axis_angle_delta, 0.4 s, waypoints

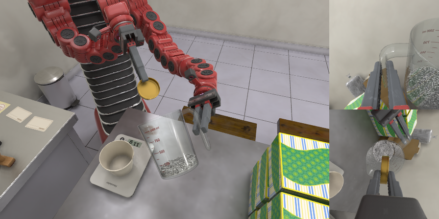R 690 27 357, 84 1 -54, 54 1 84, 13. L 877 94 322, 77 -60 24, -41 -74 -53, 9. Camera 1099 -82 695, -62 25 -74, 41 91 -4

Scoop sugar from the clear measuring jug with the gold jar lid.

right position: 0.0 0.0 0.0; gripper: 0.0
left position: -1.2 -0.1 4.0; rotation: 0.15 -0.98 -0.10 10.8; gripper: 0.0
